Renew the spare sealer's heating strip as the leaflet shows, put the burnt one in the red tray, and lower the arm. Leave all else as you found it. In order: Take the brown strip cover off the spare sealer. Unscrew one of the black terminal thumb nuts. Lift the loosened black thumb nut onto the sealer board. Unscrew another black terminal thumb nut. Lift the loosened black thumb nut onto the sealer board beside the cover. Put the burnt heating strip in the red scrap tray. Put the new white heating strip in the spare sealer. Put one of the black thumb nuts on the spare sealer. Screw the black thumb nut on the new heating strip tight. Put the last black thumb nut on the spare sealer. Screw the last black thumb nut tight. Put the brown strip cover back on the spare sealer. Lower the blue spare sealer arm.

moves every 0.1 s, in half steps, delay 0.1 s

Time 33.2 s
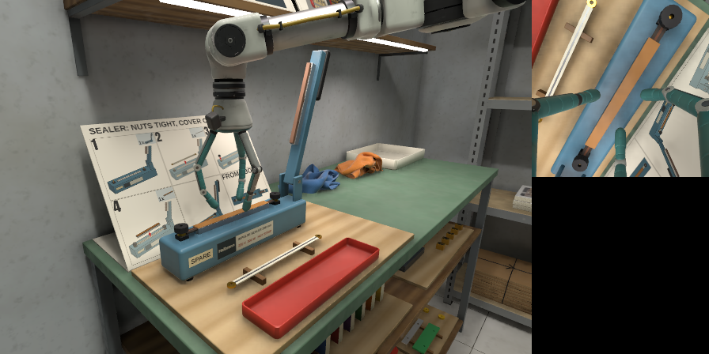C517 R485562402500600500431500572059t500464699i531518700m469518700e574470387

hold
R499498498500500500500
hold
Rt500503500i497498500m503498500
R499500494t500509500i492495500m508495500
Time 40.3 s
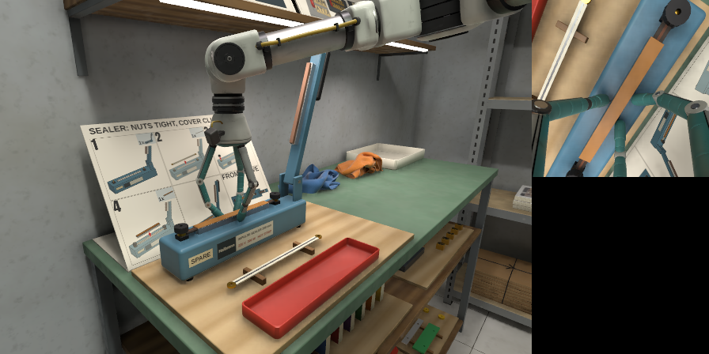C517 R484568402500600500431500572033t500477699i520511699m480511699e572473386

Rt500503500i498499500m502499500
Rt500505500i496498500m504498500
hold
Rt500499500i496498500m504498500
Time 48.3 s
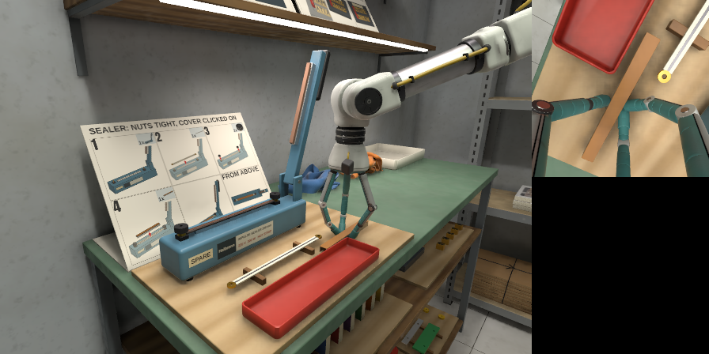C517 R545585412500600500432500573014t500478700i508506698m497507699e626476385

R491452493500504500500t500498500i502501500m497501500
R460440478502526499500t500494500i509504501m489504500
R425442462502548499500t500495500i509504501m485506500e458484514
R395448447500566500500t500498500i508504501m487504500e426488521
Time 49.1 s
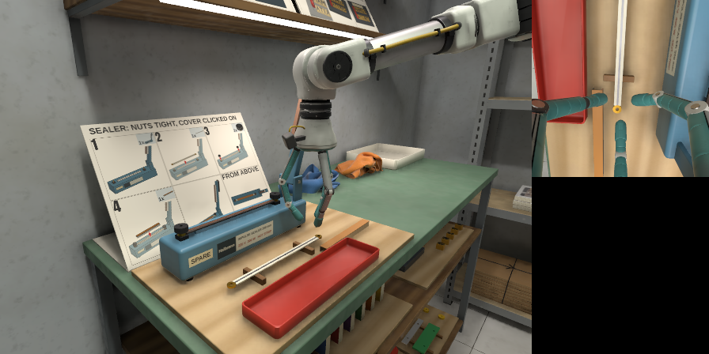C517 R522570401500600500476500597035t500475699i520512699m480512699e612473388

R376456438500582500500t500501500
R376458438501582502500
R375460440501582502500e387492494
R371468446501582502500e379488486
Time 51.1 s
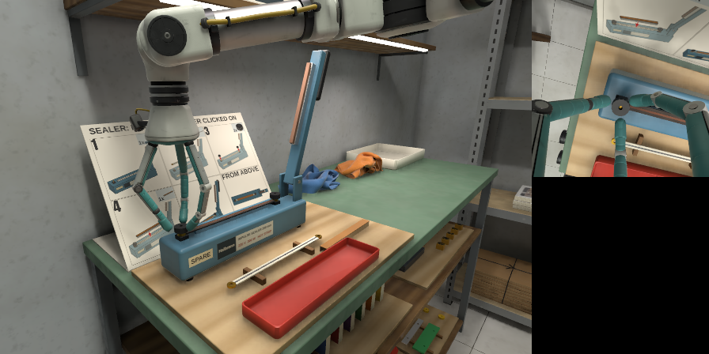C517 R463564380500600500586500550026t500480699i517510699m483510698e554474379

hold
Ri505503501m495503502
Rt500499500i502501500m498501500
hold
R501498497t500506500i496497500m505497500
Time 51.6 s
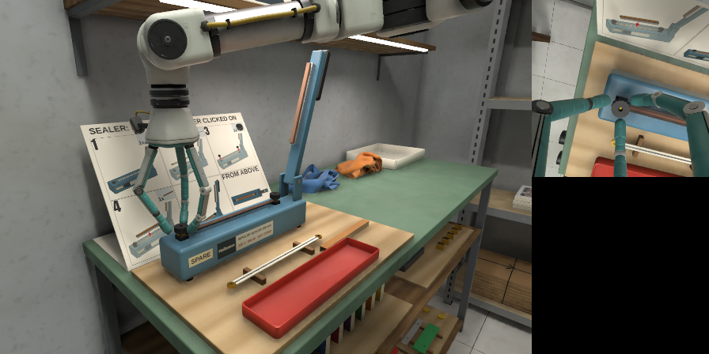C517 R463564380500600500586500550031t500478700i519511700m481511699e553473379

Rt500505500m504498500
Rt500505500i496498500m504498500
Rt500506500i495498500m505498500
Rt500501500i495498500
Rt500503499i497498499m503498499
Rt500507497i491495496m508495496
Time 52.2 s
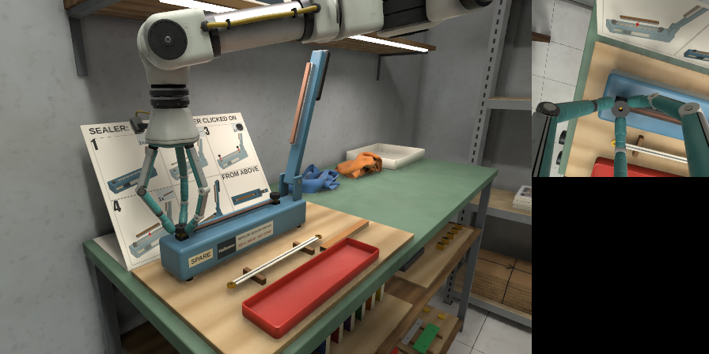C517 R463564380500600500586500550020t500484700i515508700m486508700e553473379

Rt500513496i486492494m514492494
R501498497500474500500t500513495i484491493m516491493
R501498497500430500500i485492494m515491494
R501496497500390500500e500502500
R501496497500368500500
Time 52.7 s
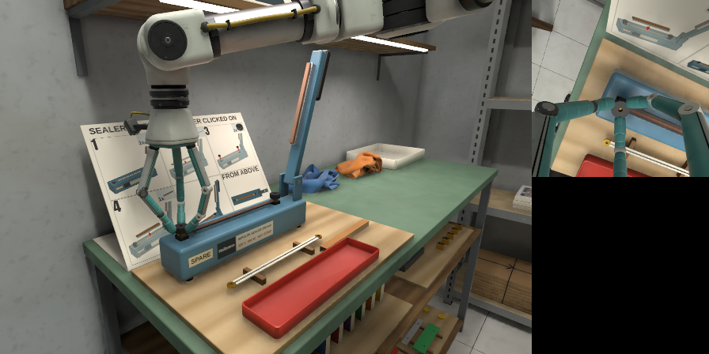C517 R463564380500600500573500569018t500486699i513508699m486507699e554474379

R501496497500360500500m516492494
R501496497500358500500e500500500
R501496497500358500500
R501496497500358500500
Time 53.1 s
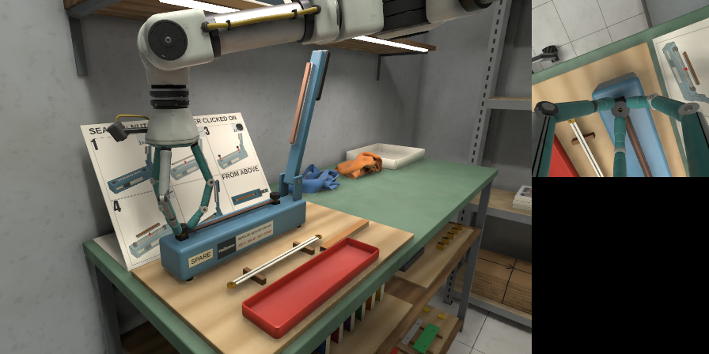C517 R463564380500600500501500600018t500485699i513508699m486507699e554474379

R499496498500358500500e497498499
R499496498500356500500
R499496498500356500500
R499496498500356500500e495500498
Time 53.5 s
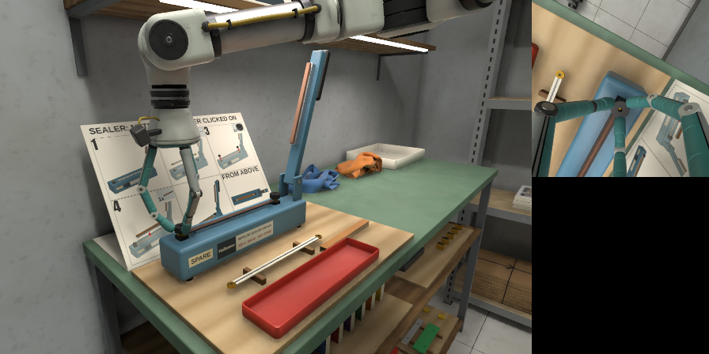C517 R463564380500600500426500568018t500485699i513507699m486507699e554474379

R499496498500356500500
R499496498500356500500
R499498498500358500500e497502499
R499498498500358500500
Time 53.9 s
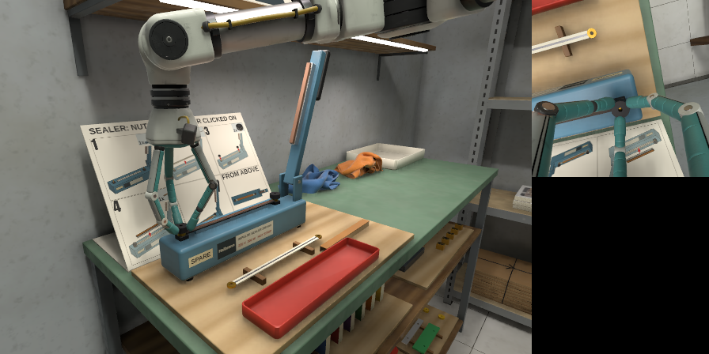C517 R463564380500600500402500480018t500485699i513507699m486507699e554474379

R499496498500358500500e497496499
R498496496500356500500
R497496497500356500500
R498498496501356502500e500500500
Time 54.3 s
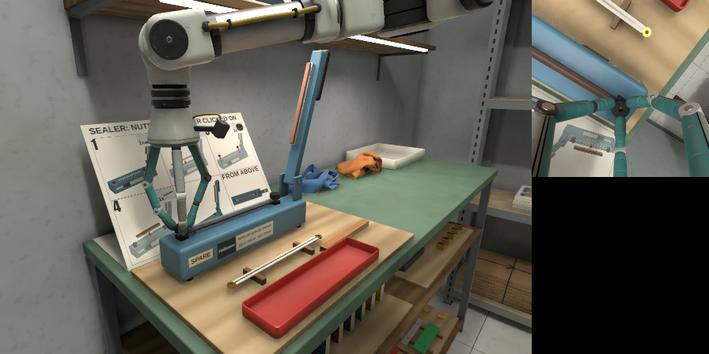C517 R463564380500600500440500420018t500486699i513507699m486508699e554473379

R498498496501356502500
R498496496501356502500
R498498496502356499500e495502498
R498498496502358499500
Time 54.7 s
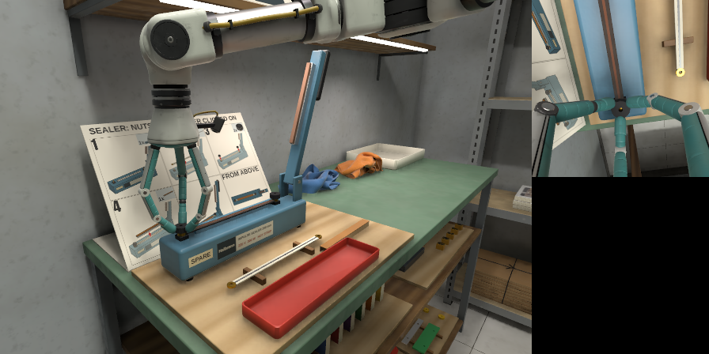C517 R463564380499600500519500402017t500486699i513507699m486508699e554474380

R498498494502358499500e499496498
R500498496500356500500
R500496496500356500500
R500498496500356500500e500502500
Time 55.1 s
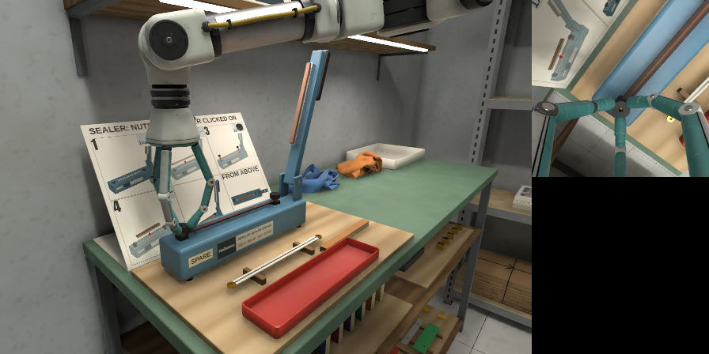C517 R463564380500600500586500448017t500486699i513508699m486508699e554473379

R500498496500382500500
R500498496500426500500
hold
hold
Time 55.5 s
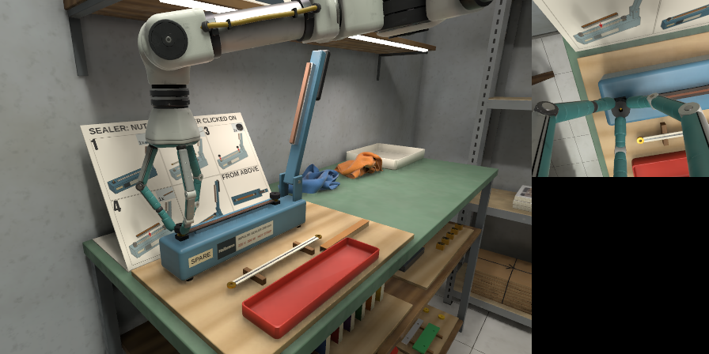C517 R463564380500600500600500509017t500486699i513508699m486508699e553473379

hold
hold
R500498496500504500500t500508498i489494496m512493495
R500498496500516500500t500503499i496498499m504498499
R500498496500554500500t500499500i501500500m499500500
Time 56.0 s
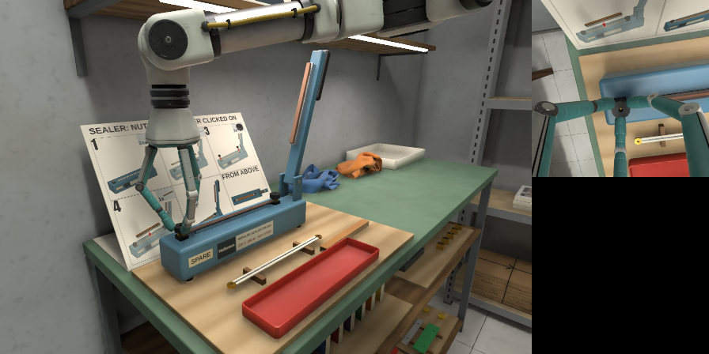C517 R463564380500600500600500509018t500486699i514508699m486508699e553473379

R501498497500594500500t500499500i501501500m499501500e500500500
R501498497500624500500t500498500i500501500m498500500
R501498497502636499500t500498500i500502500m497500500
R501496497502642499500t500497500i502502500m497501500e497500499
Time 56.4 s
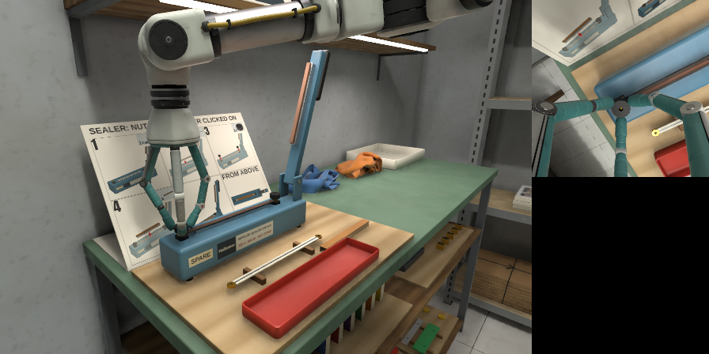C517 R463564380500600499594500466022t500484699i516508699m485509699e554473379

R501496497500642500500
R499496498501642502500t500498500
R499498498500642500500e497502499
R499498498500642500500t500499500
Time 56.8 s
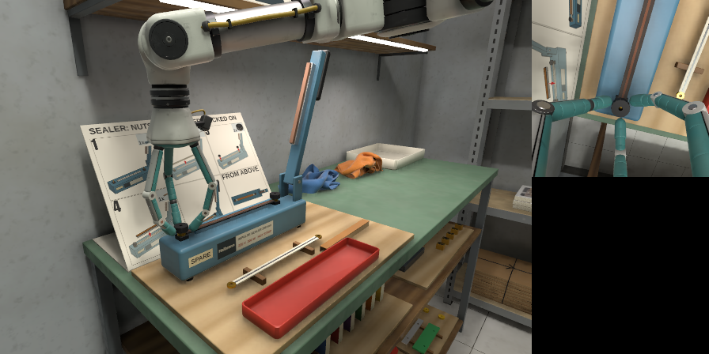C517 R463564380500600500538500408028t500480699i518510699m482510699e554474379

R499498498500642500500t500499500
R501496497500642500500e500500500
R501498497500642500500i501500500
R501496497500642500500
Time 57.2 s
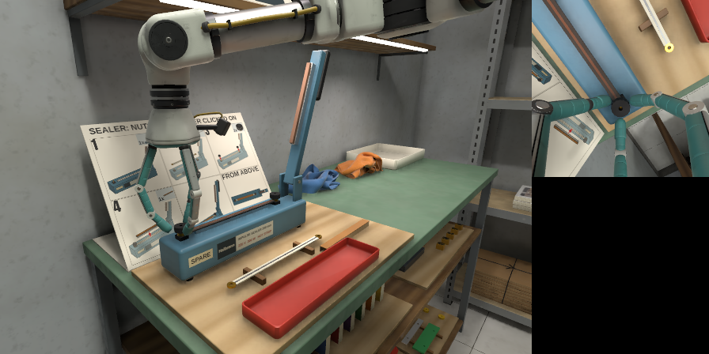C517 R463564380500600500449500414029t500479699i518510699m482510699e554474379

R500498496500642500500e497500499
R501498497500642500500m499500500
R501498497500642500500
R501498497500644500500e497498499
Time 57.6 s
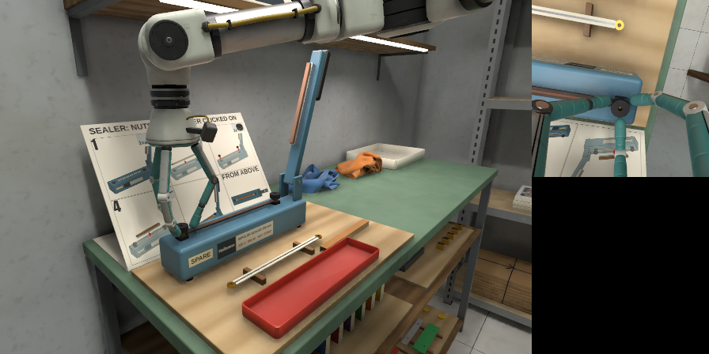C517 R463564380500600500402500480030t500479699i519510700m482510699e554474379

R501496497500644500500
R498496496500642500500
R500498496500642500500
R501498497500642500500e500504500
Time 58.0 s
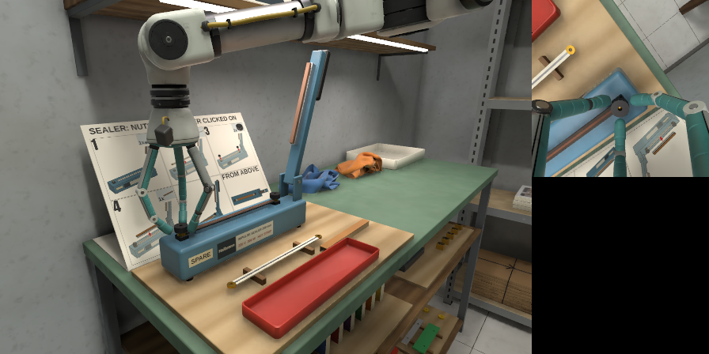C517 R463564380500600500419500559030t500479699i519510700m481510699e553474379

R501498497500642500500
R501496497501642502500
R500496496501634502500e498500501
R499498498500596500500
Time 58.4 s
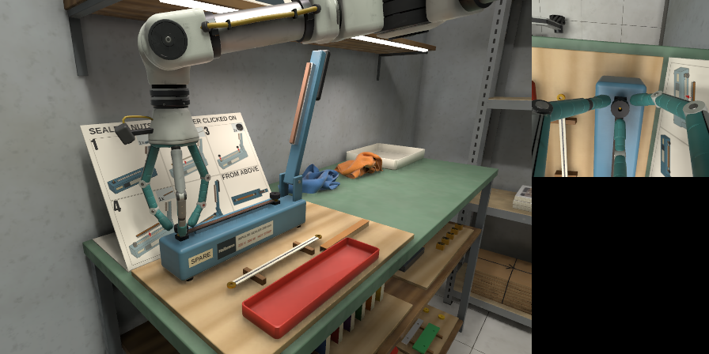C517 R463564380500600500479500598030t500479699i519510700m481510699e554474379

R499498498500552500500
hold
hold
hold
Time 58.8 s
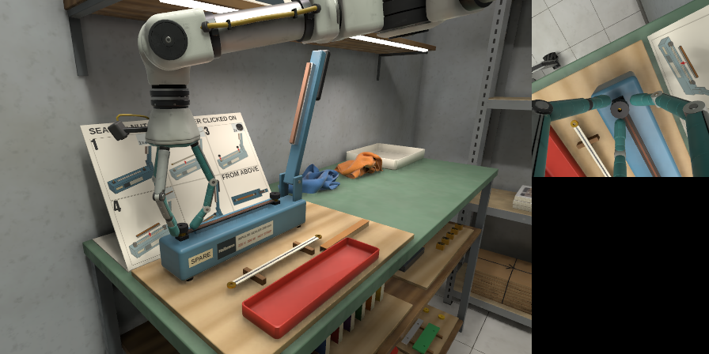C517 R463564380500600500521500598030t500479699i519510700m481510699e554474379

hold
R500496496500498500500t500504500i495498500m504498500
R500496496500496500500
R501498497500494500500t500504500m504498500
R501498497500486500500t500504500i496497500m504498500
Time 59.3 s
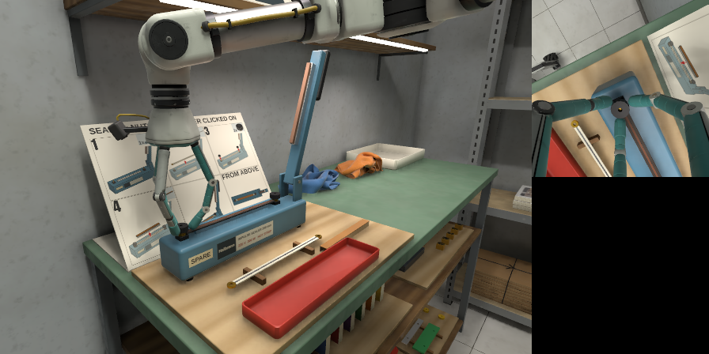C517 R463564380500600500520500598023t500482699i515509700m484509699e554474379

R501498497502448499500t500504500i496497500m500501500
R501498497502406499500t500501500i497498499m503499499e497500499
R500498496500376500500t500505498i492495497m509495497
R501498497500364500500t500508497i489492495m512493496
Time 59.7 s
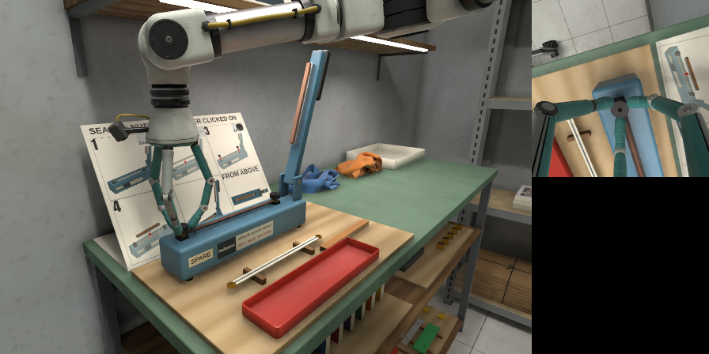C517 R463564380500600500486500599020t500484700i513509700m485509699e554474379

R501498497500360500500t500509497e497498499
R501498497500358500500t500510497i488491495m512493496
R501496497500358500500t500511496i487490494m513492495
R501498497500358500500t500512496i487489494m514492495
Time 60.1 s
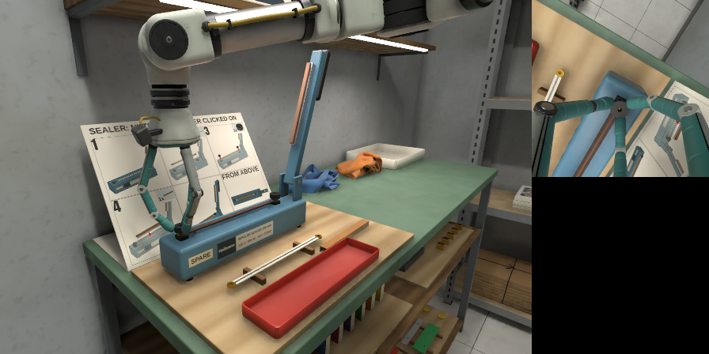C517 R463564380500600500425500566018t500484699i512508699m486508699e554473379

R501498497502358499500e497500499
R499498498502358499500t500511496
R499496498502358499500
R499498498500358500500e497500499
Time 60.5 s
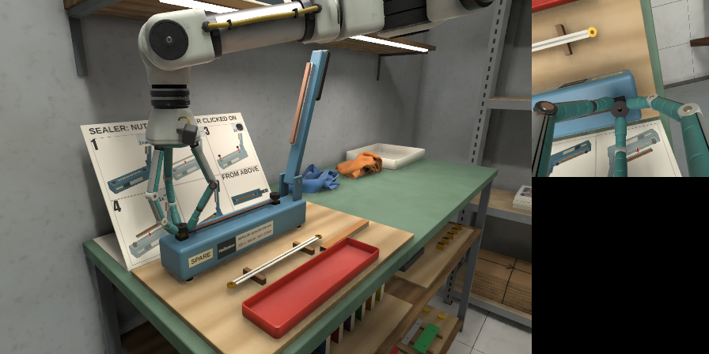C517 R463564380500600500401500489018t500485699i512508699m487508699e554473379

R499498498500358500500
R499496498500358500500
R499498498500358500500m512491495e497500499
R499498498500358500500
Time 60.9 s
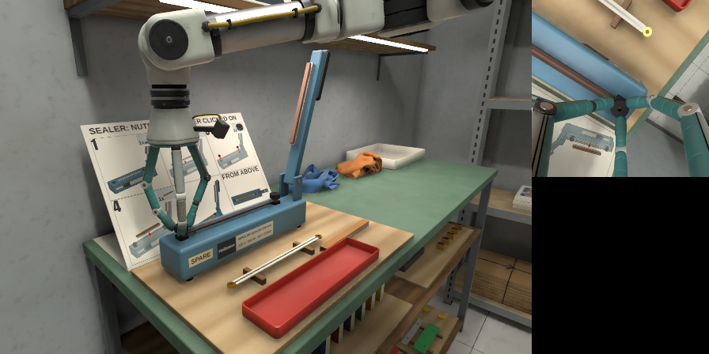C517 R463564380500600500441500419017t500484699i513507699m487508699e554474379

R499496498500358500500
R499498498500358500500e495500498
R499498498500358500500
R499498498501356502500i487488494
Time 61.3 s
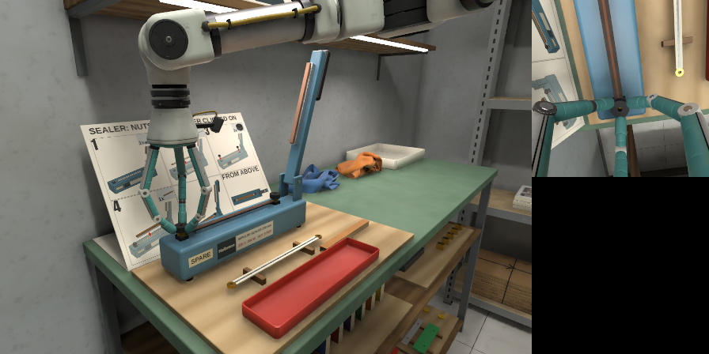C517 R463564380500600499520499402018t500485698i513508699m487508699e554474379

R498498496501356502500e500500500
R498498496501358502500
R498498496502358499500
R498498496502366499500e497502499
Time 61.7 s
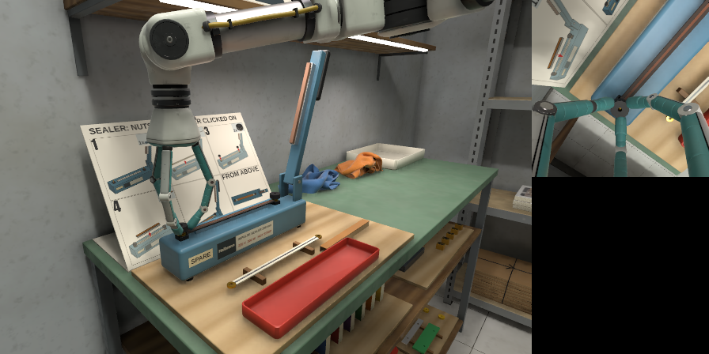C517 R463564380500600500586500449018t500485698i513508699m487508699e554473379

R498498496500404500500
R498498496500448500500i487488494m512490495
hold
hold
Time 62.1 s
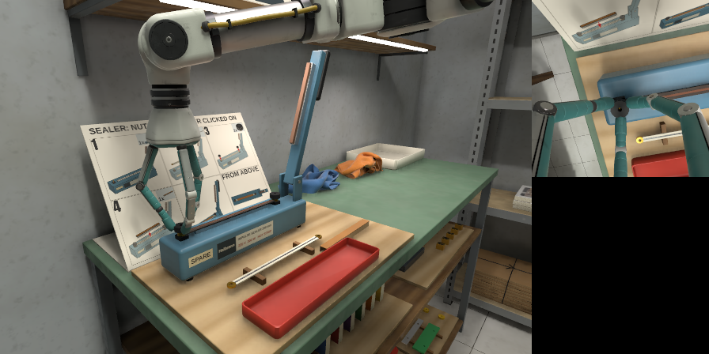C517 R463564380500600500600500507018t500485698i513507699m487508699e553473379

hold
hold
R498498496501504502500t500506498i493494497m506495497
R498498496501516502500t500501500i500500501m501500500
R498498496500554500500t500499500i501500500m499500500
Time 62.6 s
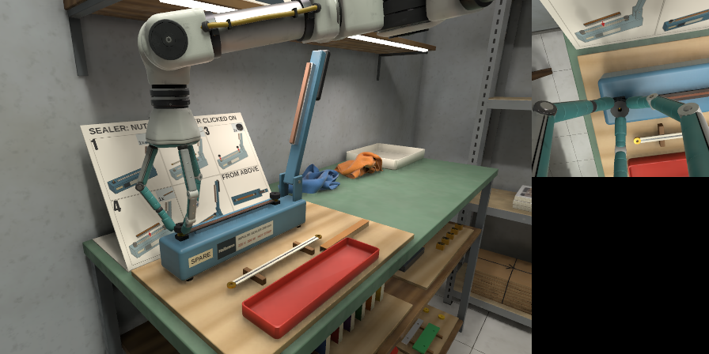C517 R463564380500600500600500508018t500484698i513508699m486508699e554473379

R498498496500596500500t500498500i501500500m499500500e495500498
R498498496500626500500t500497500i501501499m498500500
R501498497500638500500t500497500i502502500m498500500
R503498497500640500500t500499500e500502500
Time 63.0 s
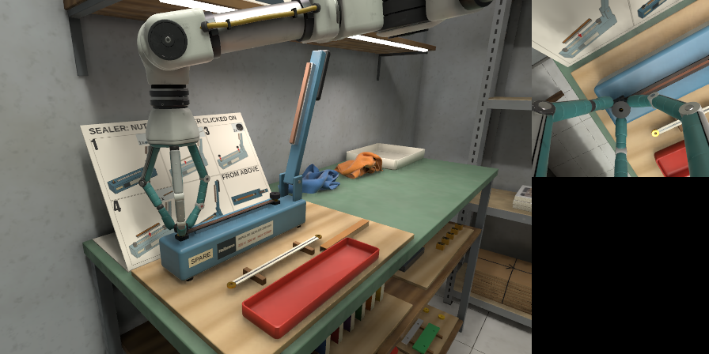C517 R463564380500600500594500465023t500482699i516508700m485510699e553473379

R503498497500642500500i501501500
R501496497500642500500t500499500i502501500m498501500
R501498497500642500500e500500500
R499498498500642500500t500498501
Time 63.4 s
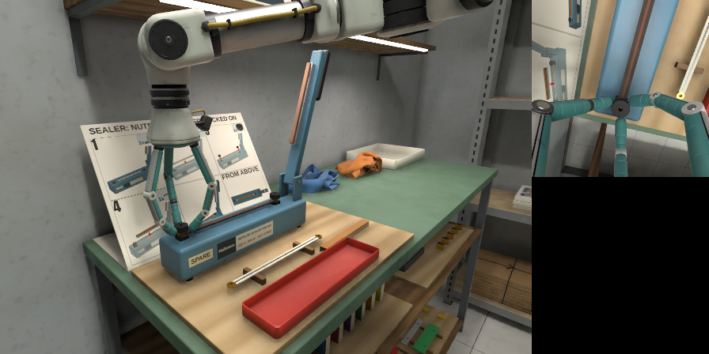C517 R463564380500600500528500404028t500480699i518510700m483511700e554474379

R499498498500642500500m499500500
R500496496500642500500e500502500
R500496496500642500500
R501496497500642500500e500498500
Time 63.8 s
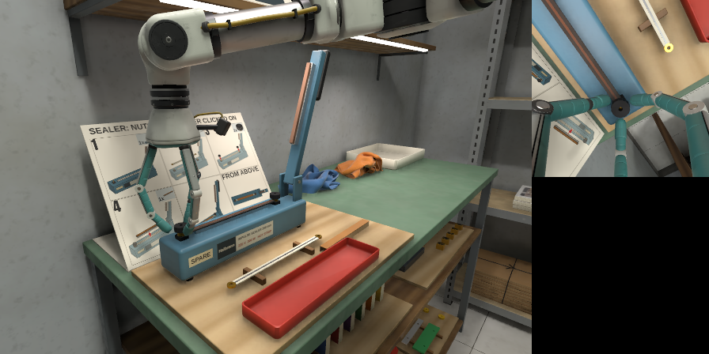C517 R463564380500600500457500409030t500479700i518511700m482511700e554474379

R501498497500642500500
R501498497500642500500
R501498497500642500500e497502499
R501498497500642500500
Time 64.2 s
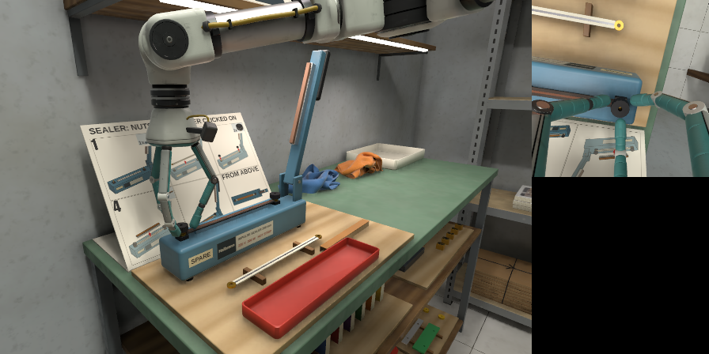C517 R463564380500600500402500480030t500479700i518511700m482511700e554474379

R499498498500642500500
R500498496500642500500e500502500
R500498496500642500500
R500496496500642500500
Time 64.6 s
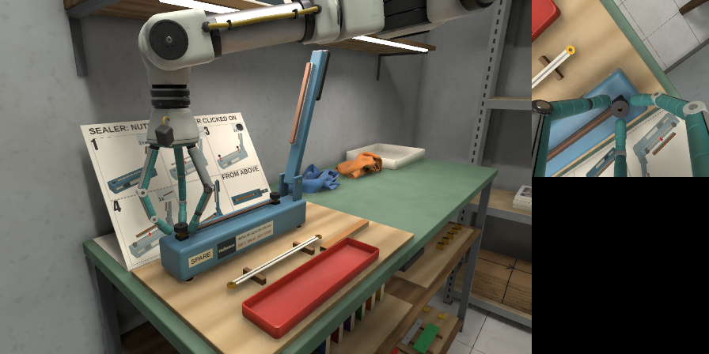C517 R463564380500600500414500550030t500479700i518511700m482511700e554474379

R501496497500644500500e497500499
R499496498500644500500
R499498498500636500500
R500498496500596500500
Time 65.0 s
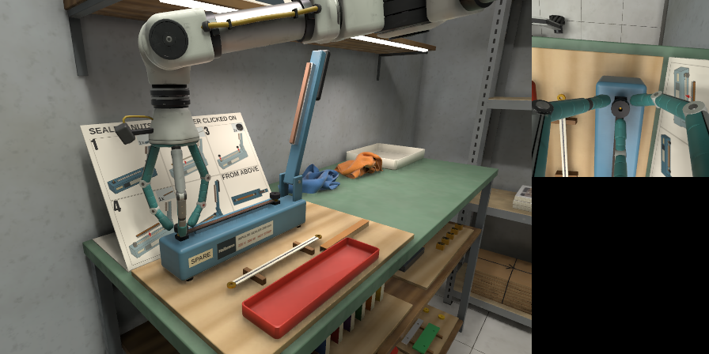C517 R463564380500600500480500598030t500479700i518511700m482511700e554474379

R501498497
R501498497
hold
hold
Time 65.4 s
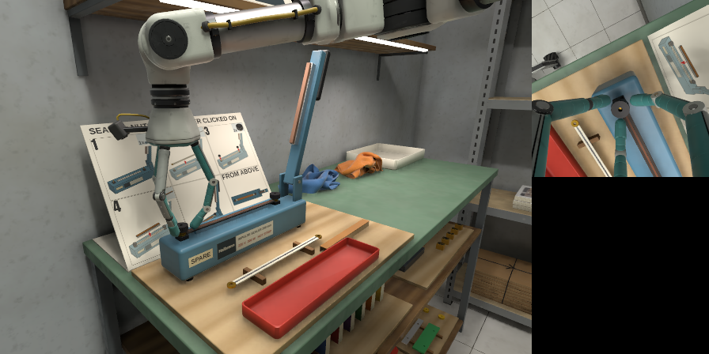C517 R463564380500600500521501598030t500479700i518511700m482511700e554474379

hold
Rt500505500i495497500m505497500
R501498497502496499500
R501498497502494499500t500505500i495497500
R500498496500486500500t500501500i495497500m501499500e500494500
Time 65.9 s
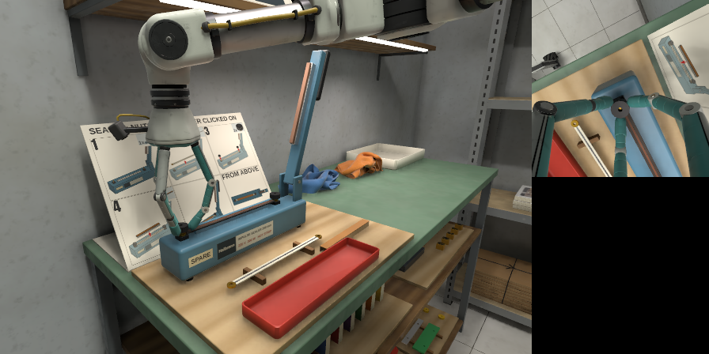C517 R463564380500600500520500598022t500483700i515508700m485509700e554474379

R500498496500448500500t500502499i497498499m503498499
R501498497500406500500t500506498i492495497m509495497
R501496497500376500500t500510497i489492495m513493495e500500500
R500496496500364500500t500509497m513495495
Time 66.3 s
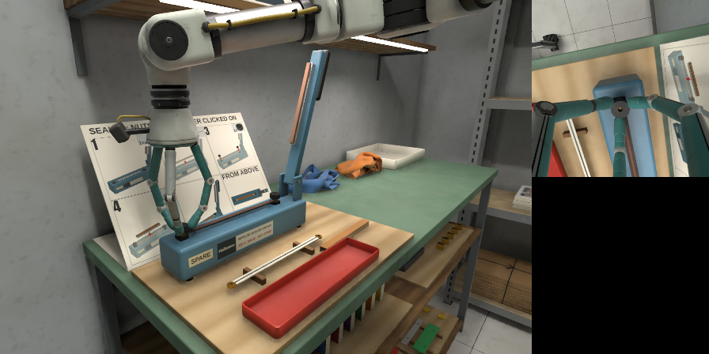C517 R463565380500600500486500599019t500484699i513509700m485507700e554474379

R498496496500360500500i489491495m513495495
R498496496500358500500t500510497i487490495m515494495e495500498
R498496496500358500500t500511496i486489493m516493494
R500496496500358500500i485489493m517493494
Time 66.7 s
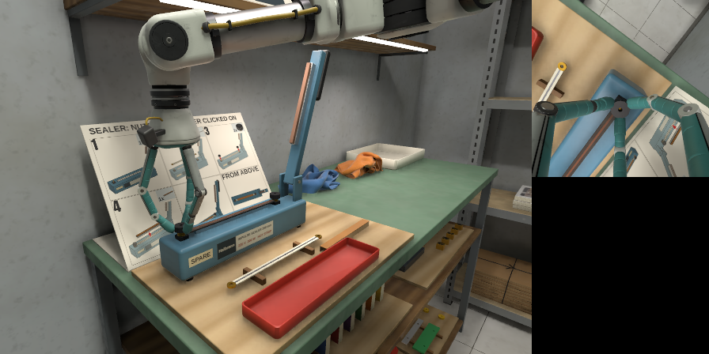C517 R463564380500600500418500558018t500485699i512508700m486507699e554474379

R501496497500358500500e500502500
R501496497500358500500i487489494
R501496497500358500500i487488494e497496499
R501496497500358500500
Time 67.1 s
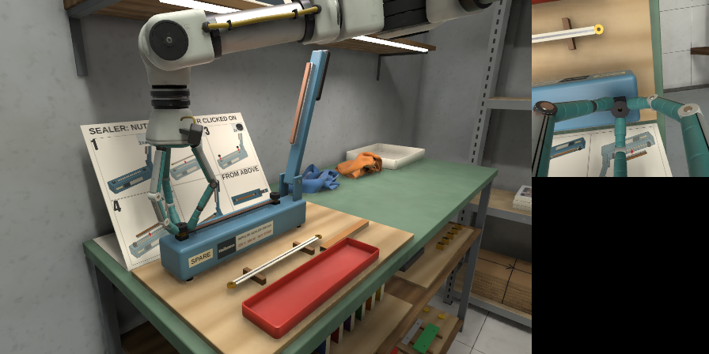C517 R463565380500600500402500479018t500485699i512508699m486508699e554474379

R501496497502358499500
R501496497502358499500e497500499
R501496497500358500500
R501496497500358500500
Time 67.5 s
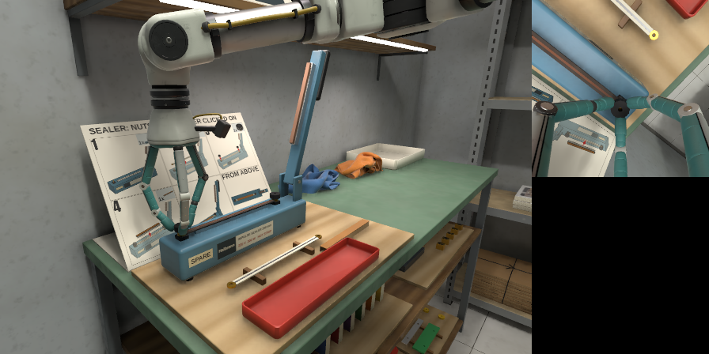C517 R463564380500600500449500414018t500485699i513508699m487508699e554474379

R501496497500358500500e497500499
R501496497500358500500
R499496498500358500500
R499496498500358500500e502500499
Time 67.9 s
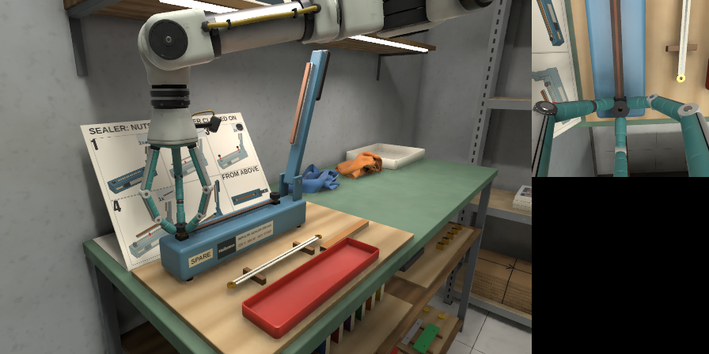C517 R463564380500600500529500404018t500485699i513508699m487508699e554473379

R499496498501358502500
R501496497501358502500e498498501
R501496497501358502500
R499496498502364499500
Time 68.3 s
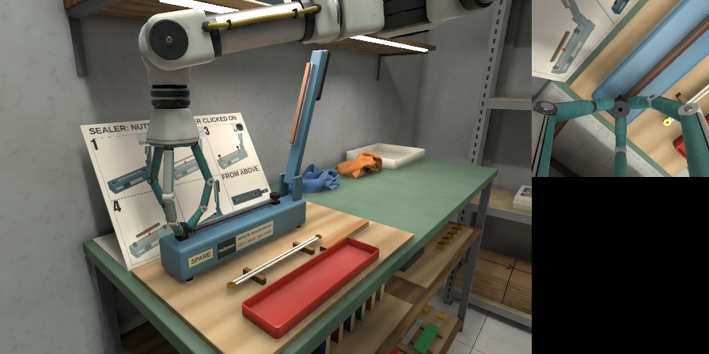C517 R463564380500600500590500457018t500485699i513508699m487508699e554474379

R499496498502404499500t500511497i486487493
R499496498500448500500e497500499
Rt500507498i491490496m512495496
Rt500508497i489489495m513494495
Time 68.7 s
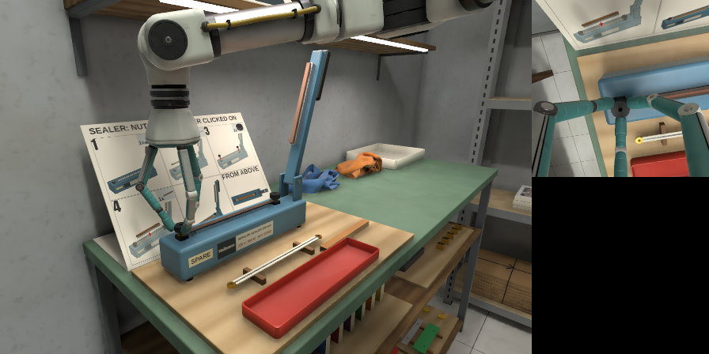C517 R463564380500600500600500508018t500485699i513508699m487508699e554474379

Rt500510497i487488494m515493494
Rt500511497i486488494m516492494
R498496496502502499500t500506498i493494497m508496497
R498496496502508499500t500499500i501500500m500500501
R498498496500534500500m499501500
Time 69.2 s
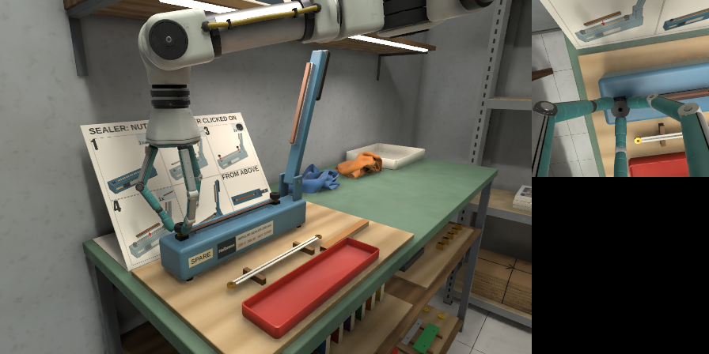C517 R463564380500600500600500509019t500485699i513508699m486508699e554473379

R501498497501576502500t500498500i501500500m499501500e498500501
R501498497501612502500t500498500i501500500m499501499
R501498497500632500500t500497500i502501500m498501500
R500498496500640500500i502502500m498501500e502502499
